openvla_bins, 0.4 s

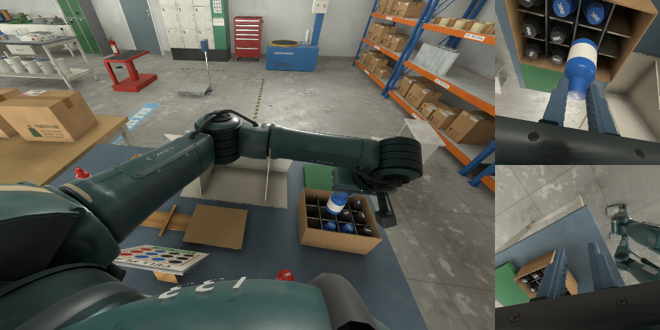R 440 151 221, 0 73 68, -39 63 -68, 27. L 257 71 487, 9 38 92, -98 -11 14, 23. Base. Head 23 43. Camera 586, 0 -73 -68

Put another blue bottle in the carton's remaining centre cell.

128 128 128 128 128 128 62 123 129 136 130 125 125 46 128 128 128 128 128
